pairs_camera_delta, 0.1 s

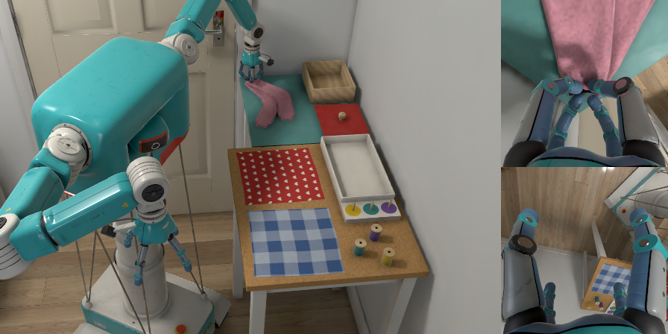R -194 183 1209, -3 74 67, 41 -60 68, 126, tips 0 -73 123, 72 0 123, 0 72 123, -72 0 123. L 2 -347 2260, -3 73 68, 14 68 -72, 12, tips 0 15 121, 13 0 120, 0 -11 120, -14 0 120. Base. Camera 1282, 3 -74 -67

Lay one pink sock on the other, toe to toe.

R: position x=+0 y=+0 z=+0 thumb thumb_x=+0 thumb_y=+0 thumb_z=+0 index index_x=+0 index_y=+0 index_z=+0 middle middle_x=+0 middle_y=+0 middle_z=+0 ring ring_x=+0 ring_y=+0 ring_z=+0 | L: position x=+1 y=-5 z=-5 grip=+4 thumb thumb_x=+0 thumb_y=+1 thumb_z=+1 index index_x=+3 index_y=+0 index_z=+2 middle middle_x=+0 middle_y=-2 middle_z=+2 ring ring_x=-2 ring_y=+0 ring_z=+1 | base forward=+0 left=+0 turn_left=+0.0
